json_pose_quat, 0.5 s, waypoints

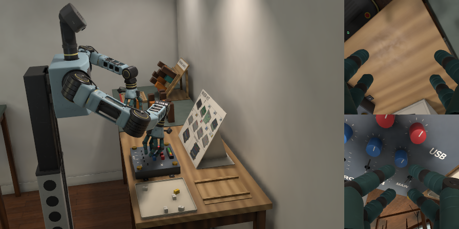R 369 -96 86, -29 -16 -94, 47 -88 0, 15, tips 18 -15 131, 19 16 131, -19 16 131, -19 -16 131. L 329 333 156, 0 0 -100, 60 80 0, 80, tips 19 48 131, 19 -48 131, -19 -47 131, -19 47 131. Base. Camera 181 -1826 902, 16 93 -34, 98 -18 -4
{"right": {"position": [0.369, -0.096, 0.086], "rotation": [0.041, 0.956, 0.241, -0.164], "gripper": 0.015, "thumb": [0.018, -0.015, 0.131], "index": [0.019, 0.016, 0.131], "middle": [-0.019, 0.016, 0.131], "ring": [-0.019, -0.016, 0.131]}, "left": {"position": [0.329, 0.333, 0.156], "rotation": [0.002, 0.314, 0.949, -0.001], "gripper": 0.080, "thumb": [0.019, 0.048, 0.131], "index": [0.019, -0.048, 0.131], "middle": [-0.019, -0.047, 0.131], "ring": [-0.019, 0.047, 0.131]}, "base": [0.000, 0.000, 0.000]}

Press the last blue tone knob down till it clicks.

{"right": {"position": [0.372, -0.102, 0.087], "rotation": [0.041, 0.956, 0.241, -0.165], "gripper": 0.000, "thumb": [0.018, -0.006, 0.131], "index": [0.019, 0.007, 0.131], "middle": [-0.019, 0.007, 0.131], "ring": [-0.019, -0.007, 0.131]}, "left": {"rotation": [0.001, 0.314, 0.949, -0.001], "middle": [-0.019, -0.048, 0.131], "ring": [-0.019, 0.048, 0.131]}}
